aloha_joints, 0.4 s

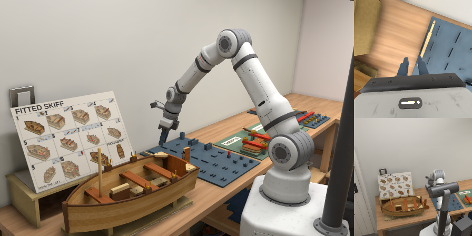R joints 27 35 101 14 32 139, 603 -240 124, 25 2 -97, 6 -100 0, 24. Torso joints 528. Camera 46 1097 698, 33 -89 -30, -93 -36 4
[0.464, 0.617, 1.765, 0.243, 0.553, 2.419, 0.22, 0.528]

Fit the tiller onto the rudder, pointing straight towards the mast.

[0.476, 0.763, 1.651, 0.189, 0.419, 2.728, 0.22, 0.528]
